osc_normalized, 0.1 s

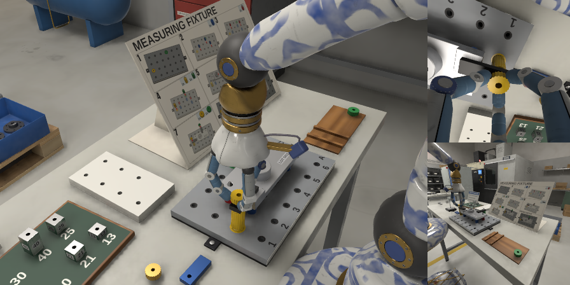R 333 -4 101, 0 1 -100, 19 98 0, 22, tips 0 -19 146, 17 9 146, -16 9 146. Base. Camera 85 442 593, 45 -67 -60, -83 -55 -1

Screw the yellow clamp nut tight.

[0.000, 0.000, 0.002, 0.003, 0.007, -0.322, 0.90, 0.000, 0.000, 0.000, 0.000, 0.000, 0.000, 0.000, 0.000, 0.000, 0.000, 0.000, 0.000]
